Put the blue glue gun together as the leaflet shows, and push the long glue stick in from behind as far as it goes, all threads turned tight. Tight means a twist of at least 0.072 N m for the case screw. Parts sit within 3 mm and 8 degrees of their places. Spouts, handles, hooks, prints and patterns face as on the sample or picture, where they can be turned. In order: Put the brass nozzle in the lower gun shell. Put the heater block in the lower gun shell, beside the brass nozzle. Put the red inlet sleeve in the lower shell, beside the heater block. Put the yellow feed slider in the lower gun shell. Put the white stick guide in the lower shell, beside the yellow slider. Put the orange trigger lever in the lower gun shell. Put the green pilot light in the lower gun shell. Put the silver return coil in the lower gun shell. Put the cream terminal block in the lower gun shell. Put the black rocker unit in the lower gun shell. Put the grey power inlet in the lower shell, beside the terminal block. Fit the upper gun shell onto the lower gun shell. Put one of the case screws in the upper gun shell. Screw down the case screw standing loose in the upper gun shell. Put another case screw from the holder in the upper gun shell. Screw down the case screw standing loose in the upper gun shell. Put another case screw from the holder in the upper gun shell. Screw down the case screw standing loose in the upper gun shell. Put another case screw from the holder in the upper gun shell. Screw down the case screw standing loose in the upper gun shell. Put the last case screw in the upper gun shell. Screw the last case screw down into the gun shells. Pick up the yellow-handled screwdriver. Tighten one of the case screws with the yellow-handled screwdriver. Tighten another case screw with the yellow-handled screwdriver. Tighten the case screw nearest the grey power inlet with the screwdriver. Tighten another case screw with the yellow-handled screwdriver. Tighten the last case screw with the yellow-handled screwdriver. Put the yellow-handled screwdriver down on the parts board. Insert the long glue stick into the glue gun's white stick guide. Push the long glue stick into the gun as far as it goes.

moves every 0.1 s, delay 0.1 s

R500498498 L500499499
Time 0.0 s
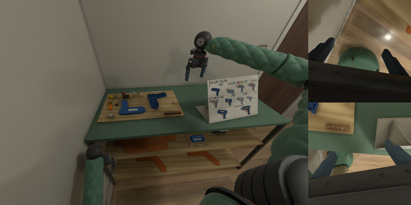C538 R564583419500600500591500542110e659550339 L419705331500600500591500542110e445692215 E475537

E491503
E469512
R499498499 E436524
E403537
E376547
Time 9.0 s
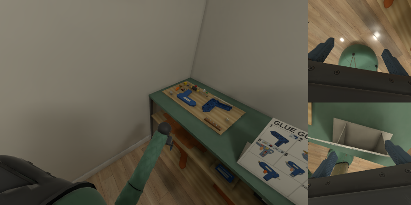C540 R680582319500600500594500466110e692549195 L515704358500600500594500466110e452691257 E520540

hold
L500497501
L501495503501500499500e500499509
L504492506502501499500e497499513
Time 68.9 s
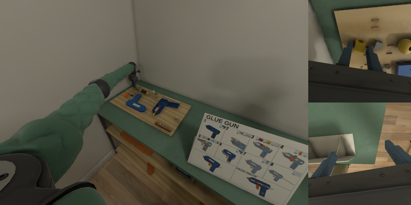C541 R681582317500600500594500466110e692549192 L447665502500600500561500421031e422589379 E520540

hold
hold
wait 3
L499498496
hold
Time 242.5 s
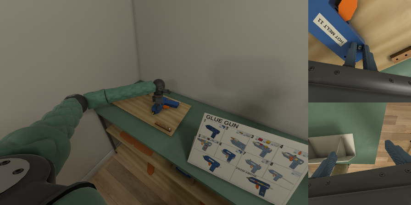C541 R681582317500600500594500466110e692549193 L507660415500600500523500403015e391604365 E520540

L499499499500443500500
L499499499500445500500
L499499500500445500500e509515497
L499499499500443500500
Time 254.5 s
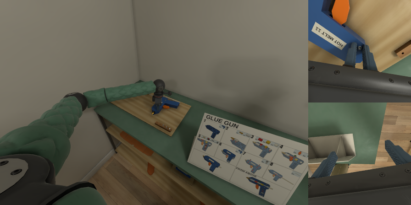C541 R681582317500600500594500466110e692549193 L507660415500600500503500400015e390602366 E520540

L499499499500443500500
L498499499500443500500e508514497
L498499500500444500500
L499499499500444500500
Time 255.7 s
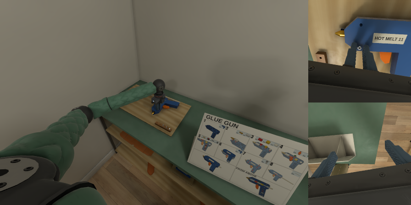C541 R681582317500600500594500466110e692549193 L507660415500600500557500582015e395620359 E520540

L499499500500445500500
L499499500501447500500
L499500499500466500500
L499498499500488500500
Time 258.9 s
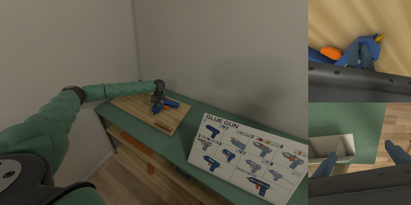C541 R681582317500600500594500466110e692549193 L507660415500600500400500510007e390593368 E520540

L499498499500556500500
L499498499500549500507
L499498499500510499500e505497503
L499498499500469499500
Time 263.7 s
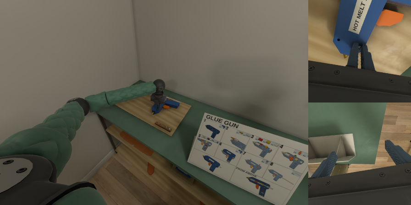C541 R681582317500600500594500466110e692549193 L507660415500600500586500450008e392609363 E520540

L499498500500556500500
L498498500500557500500
L499498499500557499500
L499498499500556499500
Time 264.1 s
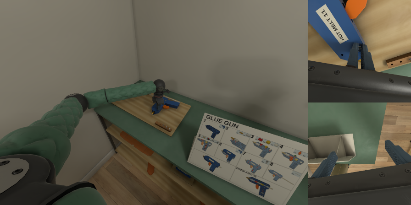C541 R681582317500600500594500466110e692549193 L507660415500600500521500402008e391603365 E520540

L499498499500557500500e504489506
L499498499500556500500
L499498500500556500500
L499498500500555500500e504491505
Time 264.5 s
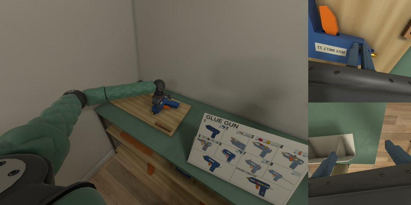C541 R681582317500600500594500466110e692549193 L507660414500600499441499419008e390599367 E520540

L499498499500557499500
L499498499500556499500
L498499499500557500500e504490505
L499498500501557500500
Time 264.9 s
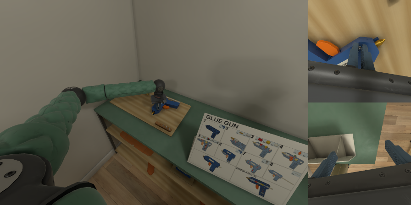C541 R681582317500600500594500466110e692549193 L507660414500600499401500489008e390595368 E520540

L499498500501556500500
L499498499500556500500
L498498499500549500507
L498498499500510499500e505498503
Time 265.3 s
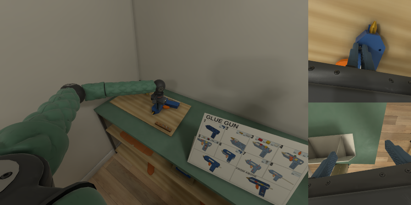C541 R681582317500600500594500466110e692549193 L507660415499600500424500565008e390590369 E520540

L499498500500469499500
L499498500500448500500
L499499499500443500500
L499500499500443500500
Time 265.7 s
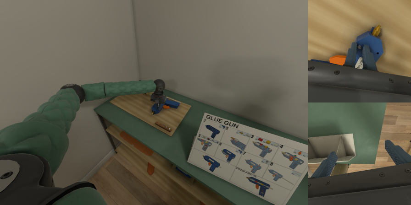C541 R681582317500600500594500466110e692549193 L507660415500600500404500527015e390591369 E520540

L499499499500444500500e506510499
L499499499500444500500
L499498500500444500500
L499499499500444500500
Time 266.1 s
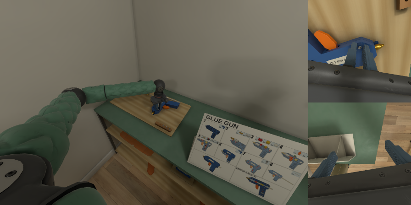C541 R681582317500600500594500466110e692549193 L507660415500600500415500447015e390595368 E520540

L499499499500444500500e506511499
L499499500500444500500
L499499500500444500500
L499499499500443500500
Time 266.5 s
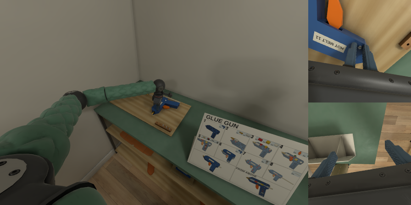C541 R681582317500600500594500466110e692549193 L507660415500600500483500402015e390600366 E520540

L499499499500444500500e507512498
L499499499500444500500
L499499499500444500500
L499499499500444500500
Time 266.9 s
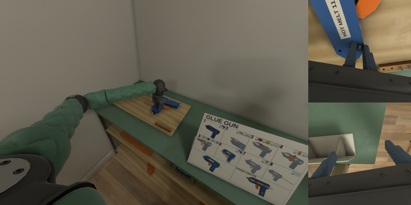C541 R681582317500600500594500466110e692549193 L507660415500600500561500420015e391605365 E520540

L498499500500443500500e507514497
L499499500500444500500
L499498500500443500500
L499499499500443500500
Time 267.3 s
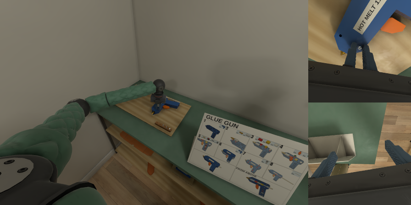C541 R681582317500600500594500466110e692549193 L507660415500600500600500491015e392611363 E520540

L499499499500443500500e509516495
L499499499500444500500
L499499500501443500500
L499500499500444500500e511518495
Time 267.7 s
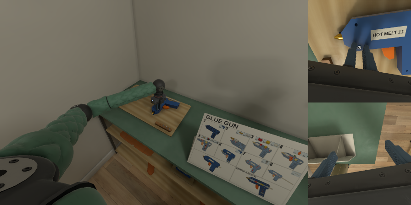C541 R681582317500600500594500466110e692549193 L507660415500600500573500568015e394618360 E520540

L499499499500443500500
L498498500500444500500
L499499499500448500500
L499499499500467500500
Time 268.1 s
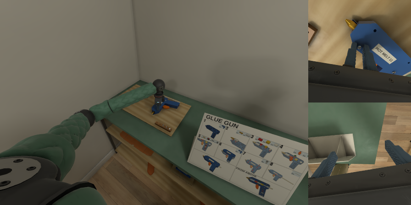C541 R681582317500600500594500466110e692549193 L507660415500600500498500600015e397625356 E520540

hold
hold
hold
L499499499500500500492
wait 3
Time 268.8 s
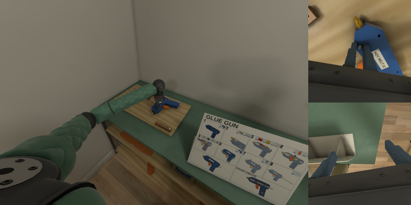C541 R681582318500600500594500466110e692549193 L507660415500600500479500598015e398629355 E520540

hold
hold
L499499500500511500500e502493505
L499499500500532500497
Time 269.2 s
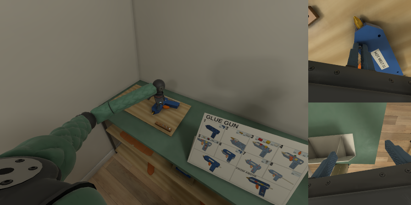C541 R681582318500600500594500466110e692549193 L507660415500600500479500598008e398629355 E520540

L499499500500547500504
L498499499500551500500
L498499499500551500500e497483510
L499499500500552499500
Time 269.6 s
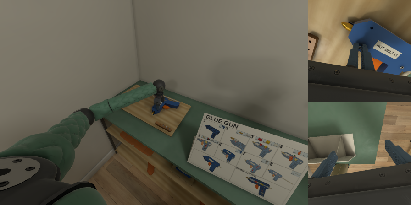C541 R681582318500600500594500466110e692549193 L507660415500600500537500593007e396623358 E520540

L499499500500552499500
L499499500500551500500
L499499499500552500500e501485508
L499499499500550500500
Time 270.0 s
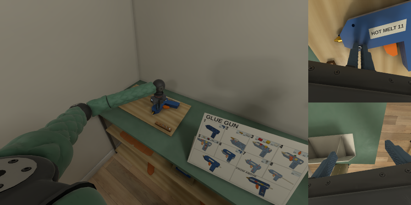C541 R681582318500600500594500466110e692549193 L507660415500600500591500541008e394616361 E520540

L498499499500551500500
L499499499500552499500
L499499499500551499500e502487507
L499499500500551500500
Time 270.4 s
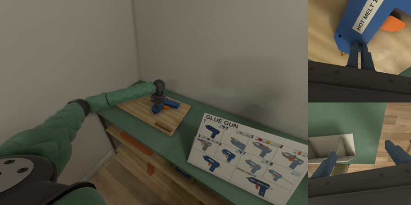C541 R681582318500600500594500466110e692549193 L507660415500600500595500468008e392610363 E520540

L499499500500552500500
L499498500500552500500
L499498499501551500500
L498499499501551499500e503489506
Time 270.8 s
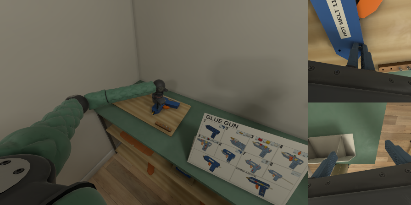C541 R681582318500600500594500466110e692549193 L507660415500600499546499411008e391605365 E520540

L498499499500552500500
L498498500500552500500
L499498499500552500500
L499499499500551500500
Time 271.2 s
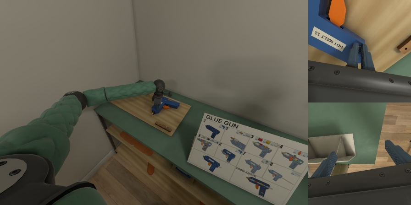C541 R681582317500600500594500466110e692549193 L507660415500600500472500404008e390600366 E520540

L500499499500540500500
L499498500500521499500
L499498500e505498503
hold
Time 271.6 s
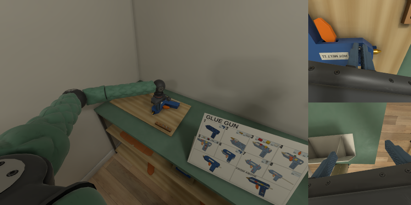C541 R681582317500600500594500466110e692549193 L507660415500600500426500433008e390597367 E520540

hold
hold
L499498499500500500510
L499498499500500500508
hold
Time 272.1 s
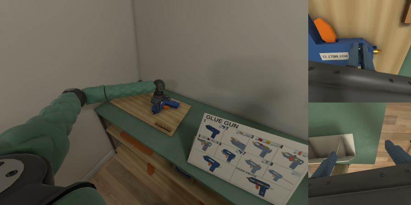C541 R681582317500600500594500466110e692549193 L507660415500600500426500433007e390596367 E520540

hold
hold
hold
L498499500500489500500
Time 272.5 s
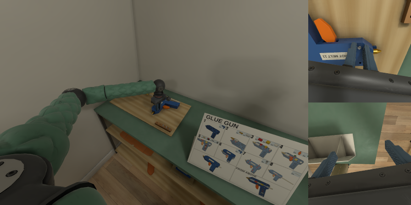C541 R681582317500600500594500466110e692549193 L507660415500600500426500433015e390596367 E520540

L499499500500469500500
L499498499500455500500
L499498499500450500500
L499498499500449500500e507510499
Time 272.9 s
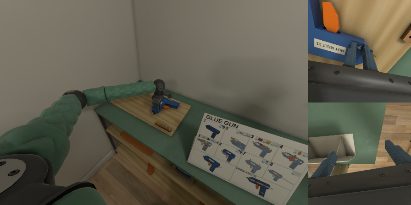C541 R681582317500600500594500466110e692549193 L507660415500600500465500406015e390599367 E520540

L499499499500450500500
L499499500500450500500
L499500499500450500500
L499498500500462500500
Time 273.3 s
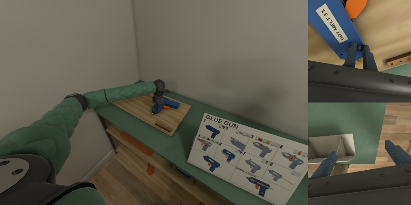C541 R681582317500600500594500466110e692549193 L507660415500600500538500407015e391603365 E520540

L498499499500481500500
L498498500500494500500
hold
hold
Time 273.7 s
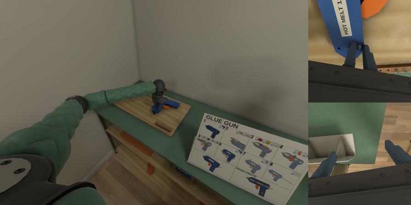C541 R681582317500600500594500466110e692549193 L507660415500600500561500421015e391606364 E520540

L499490499
L499482497e504492506
L500481493500495500500
L502488487500490500500
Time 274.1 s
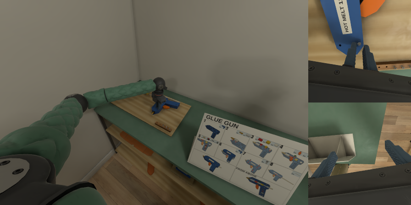C541 R681582317500600500594500466110e692549193 L507655414500600500562500421015e391604365 E520540

L503494482500486500500
L503498479500484500500
L503499477500483500500
L504499477500483500500
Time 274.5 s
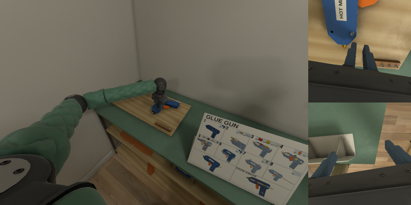C541 R681582317500600500594500466110e692549193 L509653406500600500577500436015e390605364 E520540

L504499477500482500500
L503500477500483500503
L503500477500482500500
L503499478500482500500
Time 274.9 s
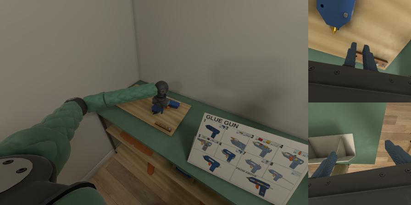C541 R681582318500600500594500466110e692549193 L511653397500600500591500458017e390608363 E520540

L504499477500483499500
L503500478500483499500
L503500478500483500500e506508498
L503500477499483500500e507507499
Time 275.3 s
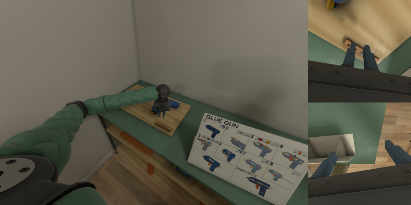C541 R681582318500600500594500466110e692549193 L513654388500600500599500483018e390613361 E520540

L504499477500482500500e507510498
L504500479500483500500
L503500483500487500500
L501502489500492500500
